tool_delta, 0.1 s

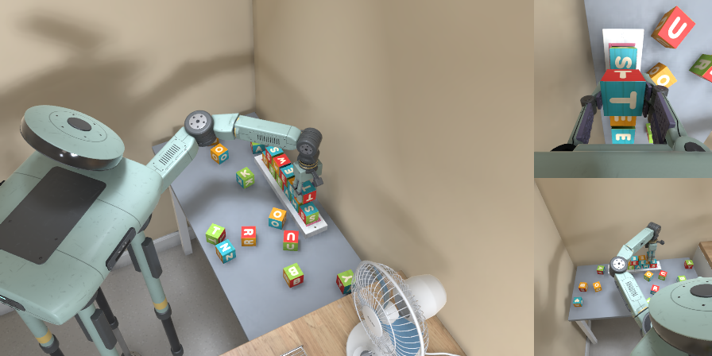R 119 1478 1228, 0 100 0, -90 0 -44, 50. Camera 1620, -1 75 66, 100 1 0

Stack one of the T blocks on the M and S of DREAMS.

R500500517500500500492
